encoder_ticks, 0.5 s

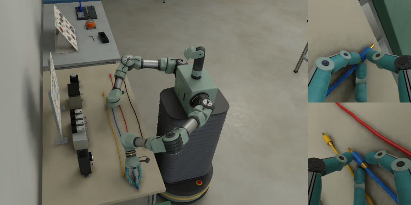R joints 99 15 -120 86 -145 131 108, 538 -234 19, 3 -71 -71, -2 71 -71, 23, tips 0 -21 147, 17 9 146, -16 9 146. L joints 101 43 -124 94 -154 124 101, 510 451 14, -3 71 -71, -3 71 71, 11, tips 0 20 146, 9 -3 144, -10 -3 144. Torso joints 299. Base. Camera 725 1286 1400, -24 -70 -67, -96 27 6
3178,2217,679,3025,402,3540,3282,23,0,-21,147,17,9,146,-16,9,146,3202,2536,638,3120,300,3458,3199,11,0,20,146,9,-3,144,-10,-3,144,299,0,0,2048

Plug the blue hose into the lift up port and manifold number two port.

3174,2217,678,3026,400,3538,3286,0,0,-20,147,2,4,142,0,1,140,3203,2537,637,3123,299,3459,3200,0,0,20,146,-2,-1,139,-1,-3,140,299,0,0,2048
